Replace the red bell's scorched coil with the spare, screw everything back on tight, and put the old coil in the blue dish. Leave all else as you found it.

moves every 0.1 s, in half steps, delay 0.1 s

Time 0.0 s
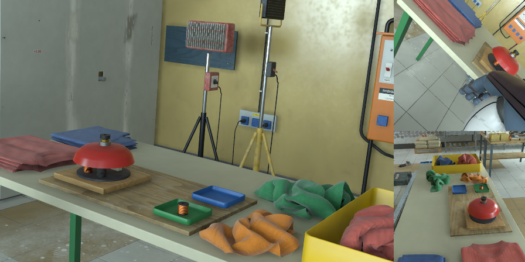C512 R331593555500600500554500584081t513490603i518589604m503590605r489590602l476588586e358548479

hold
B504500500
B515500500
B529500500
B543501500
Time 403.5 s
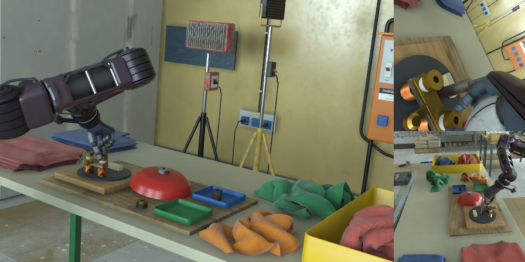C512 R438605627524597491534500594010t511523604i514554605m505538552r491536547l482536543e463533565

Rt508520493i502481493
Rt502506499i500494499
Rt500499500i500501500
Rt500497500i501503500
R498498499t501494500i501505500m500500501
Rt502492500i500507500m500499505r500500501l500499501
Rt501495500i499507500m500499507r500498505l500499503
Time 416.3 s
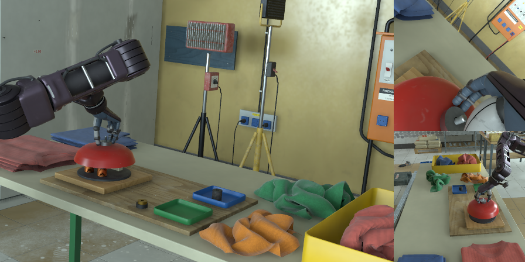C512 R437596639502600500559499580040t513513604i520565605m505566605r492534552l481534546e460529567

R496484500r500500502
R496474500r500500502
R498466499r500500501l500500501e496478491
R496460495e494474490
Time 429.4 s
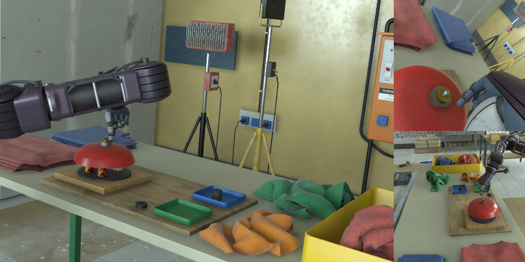C512 R445590627500600503497497600029t513510604i513568605m505536562r492534555l482533550e475538545

R550550411498476499500e523532399
R551550414498476499500
R550552416497476501500
R551556414497474501500
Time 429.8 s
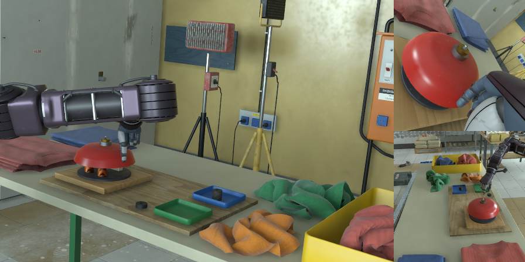C512 R456601609500600502480498598029t513510604i513568605m505536563r492534556l482533550e480545525

R550556416498476499500
R548554419498476499500
R543552425496478498500
R535546439496480498500
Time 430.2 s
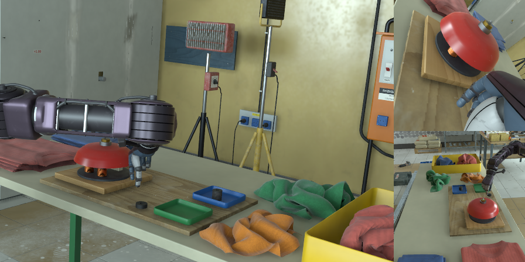C512 R467612591499600501464499593029t513510604i513568605m505536563r492534556l482533550e479554507

R525538459498482499500
R517528473498484499500
R507514488
hold
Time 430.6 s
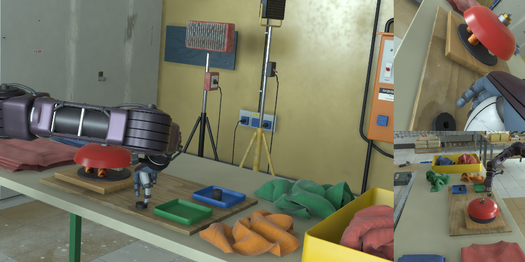C512 R472620583500600500453500588029t513510604i513568605m505536563r492534556l482533550e478557501

hold
R496514500t500503500i500498500
R496526500t500506500i500495500
R496522498
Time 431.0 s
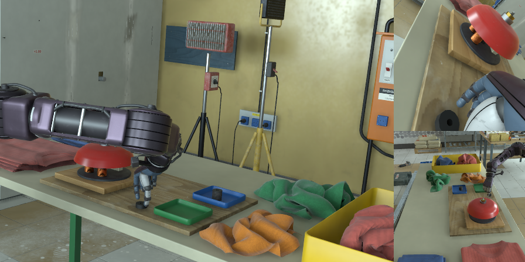C512 R472622583500600500453500588027t513512604i513567605m505536563r492534556l482533550e478558501

Rt500504500i500495500
Rt500503500i500495500
Rt500503500i500495500
Rt500503500i500495500
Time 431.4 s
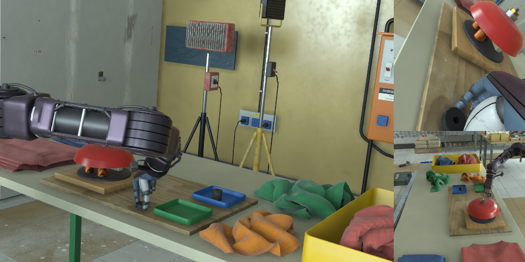C512 R471624583500600500453500588019t513517604i513561605m505536563r492534556l482533550e478558502

Rt500503500i500495500
Ri500496499
Rt501510498i501490497m500500498r500500498l500500499
Rt501517496i502485495m500500497l500500498
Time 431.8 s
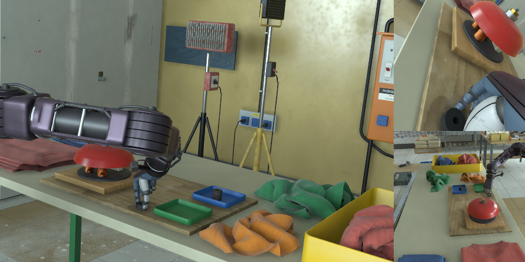C512 R471624583500600500453500588017t513517604i513558605m505536563r492534556l482533550e478558502

Rt501518495i502485495r500500497
Rt501518495i502484495m500500497l501500498
Rm500500497r500500498l501500498
R497498501t501517496r500500498
